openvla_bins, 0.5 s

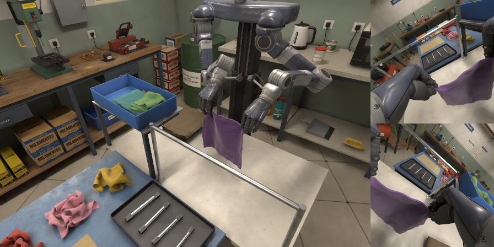R 112 -51 1030, -2 85 52, -66 38 -65, 0, tips 12 40 124, 22 52 126, 2 51 126, -12 47 121, -28 49 109. L 251 16 928, -18 76 63, 66 -38 65, 0, tips 10 -40 125, 22 -50 125, 1 -53 127, -12 -47 121, -27 -49 109. Base. Camera 845, -5 -81 -58

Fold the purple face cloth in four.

128 128 128 128 128 128 0 128 128 128 128 128 128 128 128 128 128 128 128 128 128 128 128 128 128 128 128 128 0 128 128 128 128 128 128 128 128 128 128 128 128 128 128 128 128 128 128
